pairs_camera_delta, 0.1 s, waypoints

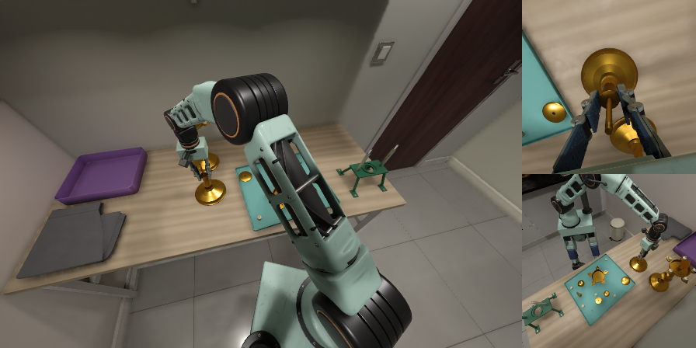R -245 5 746, 0 62 78, -98 15 -12, 30. Base. Camera 1503, 0 -62 -78

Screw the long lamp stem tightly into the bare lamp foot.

position x=+0 y=+5 z=+6 rotation rx=-0.9 ry=+0.1 rz=+0.5 grip=-30 | base forward=+0 left=+0 turn_left=+0.0
